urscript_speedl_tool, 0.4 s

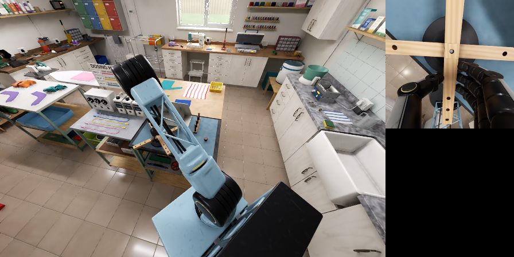R -271 862 674, -1 100 4, 83 -2 55, 25, tips 0 -24 175, 30 24 178, 0 24 178, -30 24 177. Base. Camera 947, 0 73 68, 100 0 0

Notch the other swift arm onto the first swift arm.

speedl(in_tool([0.000, 0.000, 0.007, 0.00, 0.00, 0.00]), a=5)
rq_move(239)
set_thumb([0.000, 0.000, 0.000])
set_index([0.000, 0.000, 0.000])
set_middle([0.000, 0.000, 0.000])
set_ring([0.000, 0.000, 0.000])
set_base([0.000, 0.000, 0.000])
